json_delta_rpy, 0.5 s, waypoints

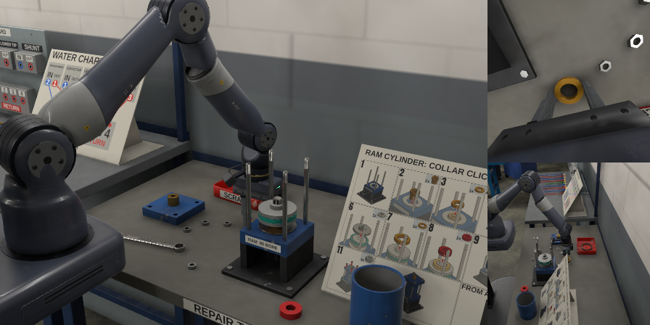R 532 -151 16, 0 0 -100, 0 100 0, 53. Base. Camera -528 -850 665, 77 53 -36, 57 -82 -2

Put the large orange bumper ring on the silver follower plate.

{"arm": {"position": {"x": 0.3, "y": -0.7, "z": 39.6}, "grip": 0.35}, "base": {"forward": 0.0, "left": 0.2, "turn_left": 0.0}}
